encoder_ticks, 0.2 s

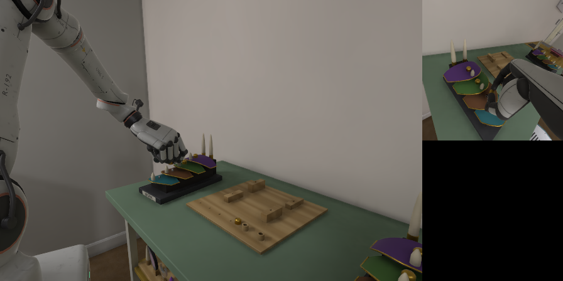R joints -64 20 104 -70 74 118, 464 440 104, 24 19 -95, 73 -68 5, 2, tips 25 49 154, 26 82 157, 9 64 89, -15 61 79, -31 59 72. Torso joints 450. Camera 227 -386 379, 42 88 -22, 90 -44 -1
1325,2277,3231,1249,2895,3387,2,25,49,154,26,82,157,9,64,89,-15,61,79,-31,59,72,450

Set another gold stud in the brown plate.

1329,2298,3222,1247,2881,3401,0,27,60,150,28,72,152,9,64,89,-15,61,79,-31,59,72,450
